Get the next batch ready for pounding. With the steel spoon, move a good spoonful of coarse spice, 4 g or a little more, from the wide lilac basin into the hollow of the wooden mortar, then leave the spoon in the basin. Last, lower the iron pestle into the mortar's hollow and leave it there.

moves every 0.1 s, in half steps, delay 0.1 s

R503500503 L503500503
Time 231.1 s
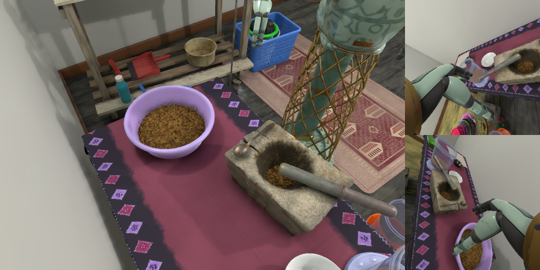C552 R536601417500600500476500403081t513490603i518589604m503590605e589538439 L606592363500600500524500597081t513510603i518411604m503411605e666549403

R503504503 L503504503
R503514503e498518496 L503516503e497518497
R503528503e498534496 L503530503e497536497
R503540500e498542496 L503540503e497544497
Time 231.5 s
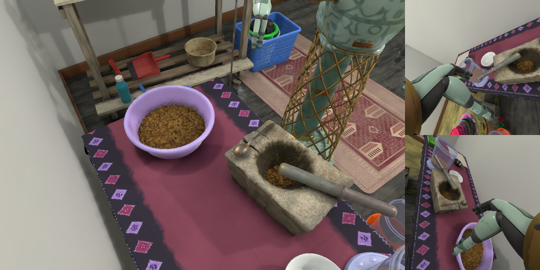C552 R536603417500600500476500403081t513490603i518589604m503590605e589539438 L606594364500600500524500597081t513510603i518411604m503411605e666551403

R503550500e494544495 L504550501e498546496
R503550503e494544495 L504550501e498546496
R503542503e497542497 L503542503e497544497
R503538503e498542496 L503538503e496544499
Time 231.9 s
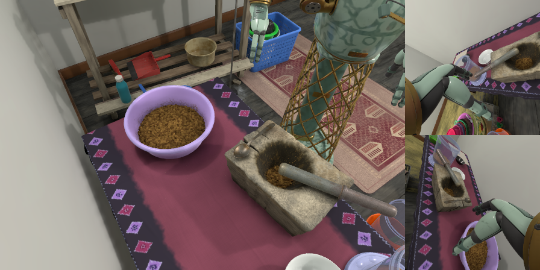C552 R536613417500600500476500403081t513490603i518589604m503590605e589549438 L606604363500600500524500597081t513510603i518411604m503411605e666560403

R503538503e498542496 L503540503e497544497
R502538501e497542497 L503540503e497544497
R502538501e497542497 L503538503e497544497
R502538501e498542496 L503538503e497544497
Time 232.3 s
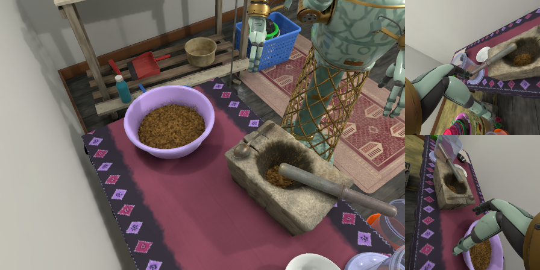C552 R536623417500600500476500403081t513490603i518589604m503590605e589558438 L606614364500600500524500597081t513510603i518411604m503411605e666569403

R503538503e498542496 L503540503e497544497
R503532503e501542498 L503534503e496542499
R502518501e503534500 L503520503e496534502
hold
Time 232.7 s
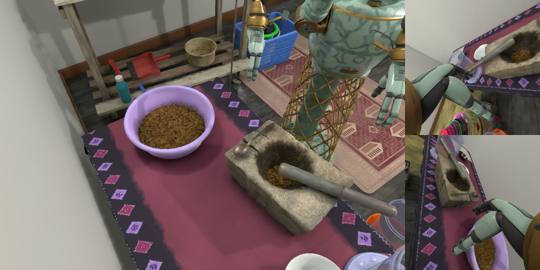C552 R536631417500600500476500403081t513490603i518589604m503590605e589566438 L606622364500600500524500597081t513510603i518411604m503411605e666578403

R503500503
hold
hold
hold
hold
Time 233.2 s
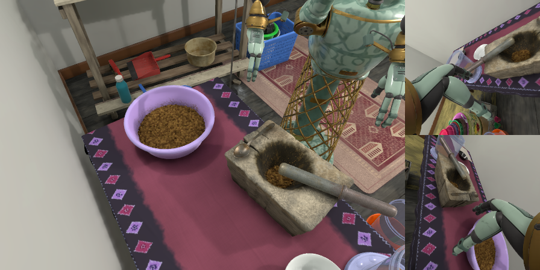C552 R536631417500600500476500403081t513490603i518589604m503590605e589568439 L606622364500600500524500597081t513510603i518411604m503411605e666579403

Ri499500500m500489500
Ri497500500m500467492
Ri496500500m501452473
Ri496500500m502461461
Rm502480466
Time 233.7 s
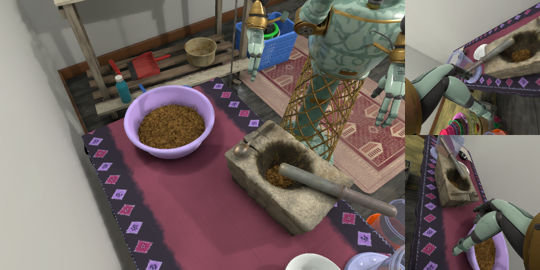C552 R536631417500600500476500403066t513490603i515589604m504547589e589568439 L606622364500600500524500597081t513510603i518411604m503411605e666579403

Rm501495482
hold
hold
Re497498503
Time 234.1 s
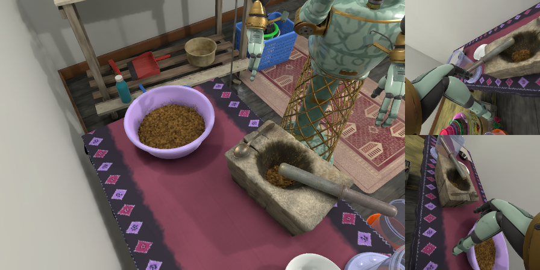C552 R536631417500600500476500403060t513490603i513588604m505537563e589568439 L606622364500600500524500597081t513510603i518411604m503411605e666579403

Re493488523
Re488480542
Re485480548
Re484484550
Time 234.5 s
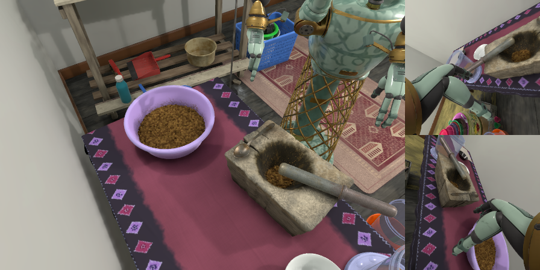C552 R536631417500600500476500403060t513490603i513588604m505537563e588566444 L606622364500600500524500597081t513510603i518411604m503411605e666579403

R494502492502502504500t500507501i500493500e483492530 L512500502
R475504474502508513500t500510498i500488494 L530500502
R456506452502514520500t500512494i500487491 L551500502
R442508432501518527500t500513488i500489487 L570500501
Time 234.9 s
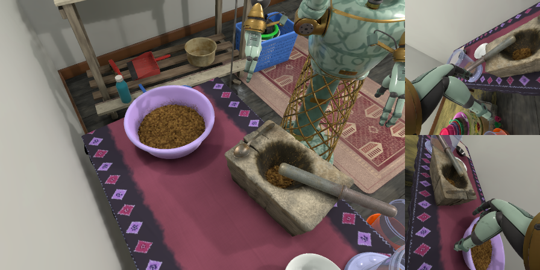C552 R532632413494600502472500404046t513498603i513576602m505537563e586564450 L610622364500600500524500597081t513510603i518411604m503411605e669579403

R438508418497522529500t500511488i500490491 L578500504
R441506408491524529500t501512492i501490495 L583500505
R451504400484528525500t501510496i501491499e487536441 L581500506
R463502395475532523500t501508499i501495500 L580500508
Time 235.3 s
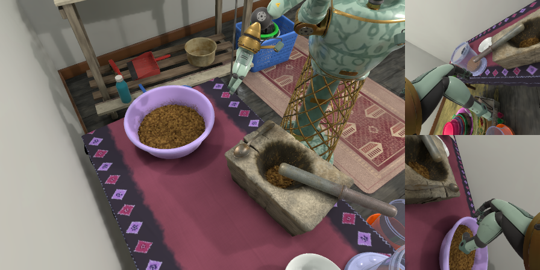C552 R519633397477597502459492409027t513511592i513565591m505537563e583569437 L625622364500600500524500597081t513510603i518411604m503411605e685578404

R473500396470536519500t500503500i500497501 L574500505
R485500400466540513500i500499500 L561500505
R496504410462540507500i500499500e479532469 L541500504
R506504429463538500500t500502500e465520486 L519500503
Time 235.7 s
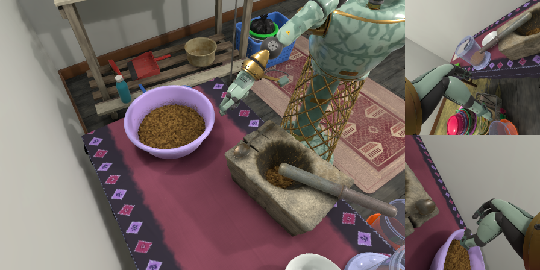C552 R512634371462592489437466431018t514518591i514559592m505537563e583579425 L641622365500600500524500597081t513510603i518411604m503411605e699580407

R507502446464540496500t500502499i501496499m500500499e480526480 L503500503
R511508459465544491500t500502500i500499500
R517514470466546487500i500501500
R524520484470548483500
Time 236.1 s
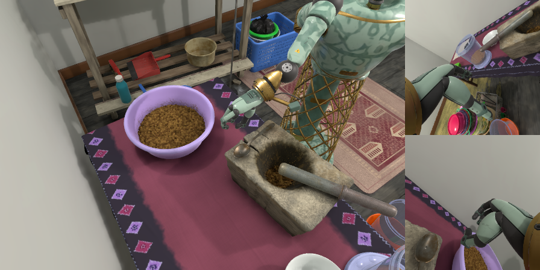C552 R514635359461589478417455466015t514520590i514557591m505537562e578583421 L642622365500600500524500597081t513510603i518411604m503411605e701581408

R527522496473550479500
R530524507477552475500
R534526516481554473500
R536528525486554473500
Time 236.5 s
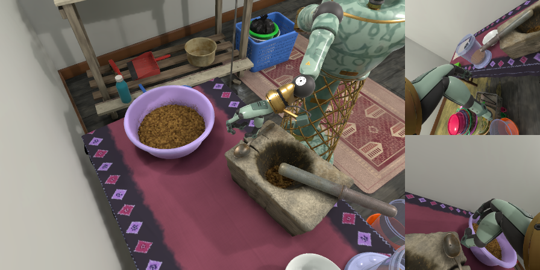C552 R521640358467591475406468509015t514520591i514559591m505537562e579589417 L643622365500600500524500597081t513510603i518411604m503411605e701581408

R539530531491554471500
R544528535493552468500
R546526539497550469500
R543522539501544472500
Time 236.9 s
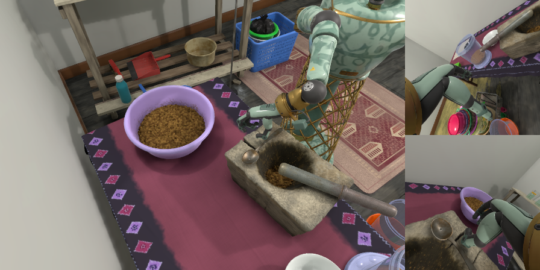C552 R530647364479595479413491548015t514520591i514559591m505537562e578594415 L643622365500600500524500597081t513510603i518411604m503411605e701580408

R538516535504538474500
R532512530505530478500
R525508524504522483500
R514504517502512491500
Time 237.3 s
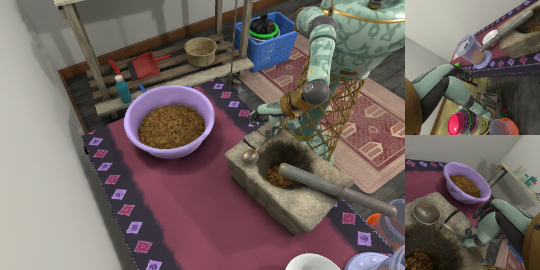C552 R539650370491599486428504570015t514520591i514559591m505537562e577596414 L643622365500600500524500597081t513510603i518411604m503411605e701580408

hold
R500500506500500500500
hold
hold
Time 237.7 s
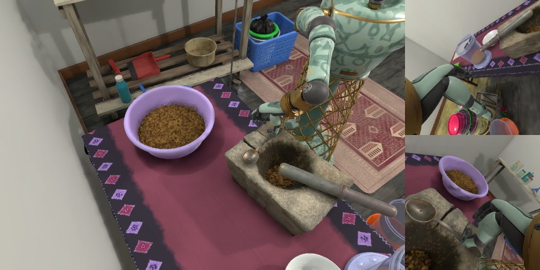C552 R540651371493599487431505572015t514520591i514559591m505537562e576597414 L643622365500600500524500597081t513510603i518411604m503411605e701580408

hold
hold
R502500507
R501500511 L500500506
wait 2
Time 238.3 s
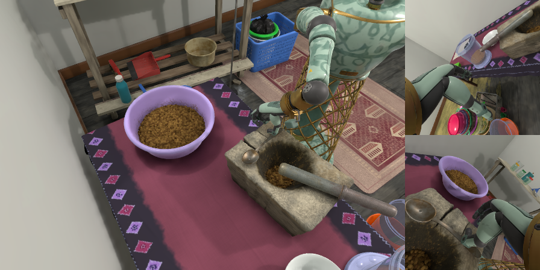C552 R540651372493599487431505572015t514520591i514559591m505537562e576596414 L643623365500600500524500597081t513510603i518411604m503411605e701580408

hold
R510502501
R518504494
R523506491499500502500
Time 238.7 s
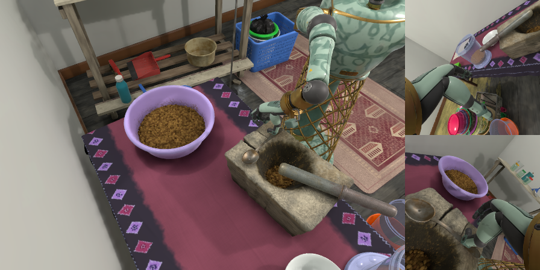C552 R540651372493599487431505572015t514520591i514559591m505537562e577596414 L642622365500600500524500597081t513510603i518411604m503411605e701580408

R522508493
R517510496
R511510499497500500500
R506506502 L500498503
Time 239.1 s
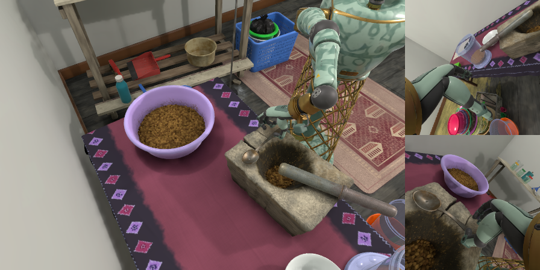C552 R545652369493599486431505572015t514520591i514559591m505537562e579599412 L643623365500600500524500597081t513510603i518411604m503411605e701580408

hold
hold
hold
R500502506500498500500
R498506506
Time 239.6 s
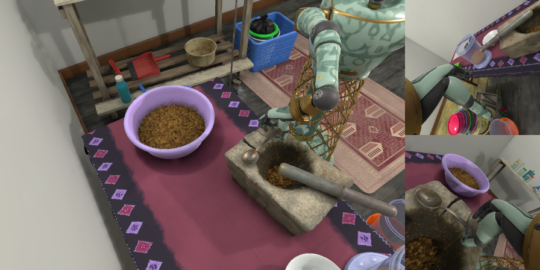C552 R545653368492599485431505572015t514520591i514559591m505537562e579599412 L643622365500600500524500597081t513510603i518411604m503411605e701580408

R498508506500498500500
R498510506500496500500
R500510506
R500510506
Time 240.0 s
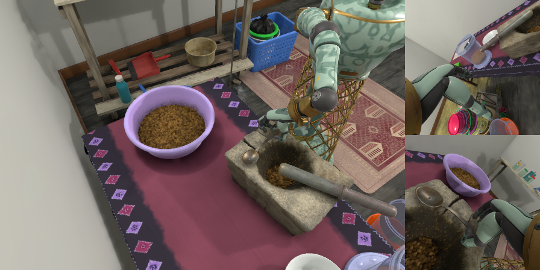C552 R545655368493599485429505571015t514520591i514559591m505537562e579599412 L643622365500600500524500597081t513510603i518411604m503411605e701580408

R500512506
R500512506
R500510506
R500510506
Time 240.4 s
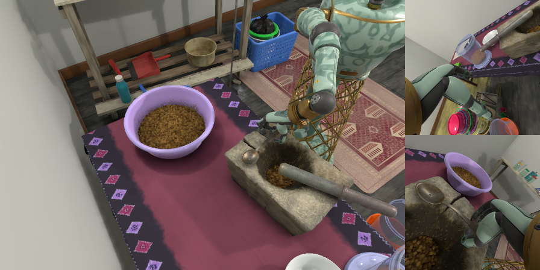C552 R545657369493599485429505570015t514520591i514559591m505537562e579600412 L643622365500600500524500597081t513510603i518411604m503411605e701580408

R500512506
R500500506
hold
Ri499500501
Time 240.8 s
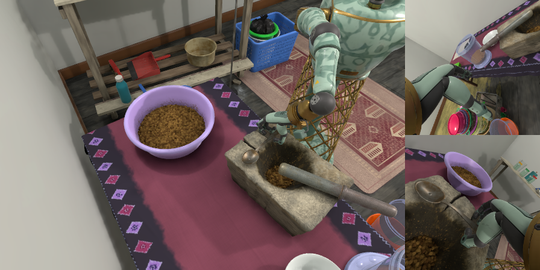C552 R545658369493599485429505570015t514520591i514559591m505537562e579600412 L643622365500600500524500597081t513510603i518411604m503411605e701580408

hold
hold
hold
R500494503
R500488503i499501501
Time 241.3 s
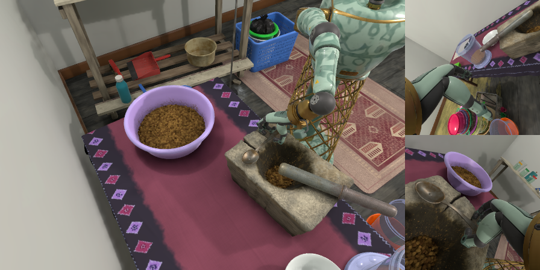C552 R545658369493599485429505570015t514520591i514558591m505537562e579600412 L643622365500600500524500597081t513510603i518411604m503411605e701580408

R500490506i500501500
hold
Ri500500499
hold
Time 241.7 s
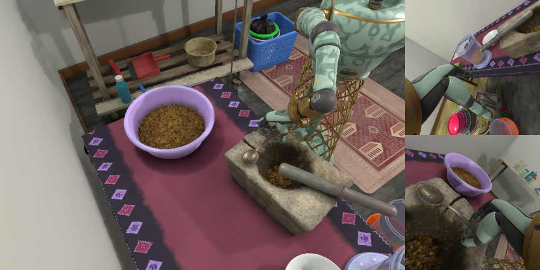C552 R545656368493599485429505570015t514520591i514559592m505537562e579600412 L643622365500600500524500597081t513510603i518411604m503411605e701580408

Rt501504500i501496500
R502500504t501505500
R503500503i500495501
Ri500495500
